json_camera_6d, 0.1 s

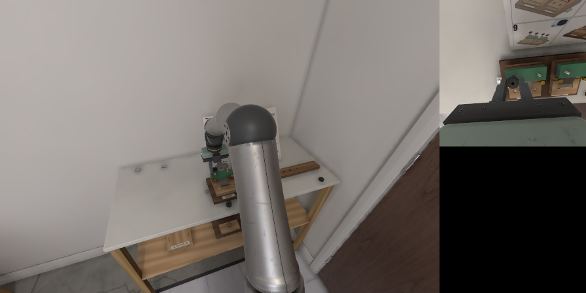R -23 105 828, 0 80 60, 96 -17 23, 25. Base. Camera 677, 0 -81 -59
{"arm": {"position": [-0.023, 0.105, 0.828], "rotation": [-0.292, -0.575, 0.764, 0.956, -0.174, 0.235], "gripper": 0.025}, "base": [0.000, 0.000, 0.000]}

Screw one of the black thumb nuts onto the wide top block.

{"arm": {"position": [-0.023, 0.109, 0.831], "rotation": [-0.292, -0.575, 0.764, 0.956, -0.174, 0.235], "gripper": 0.014}, "base": [0.000, 0.000, 0.000]}
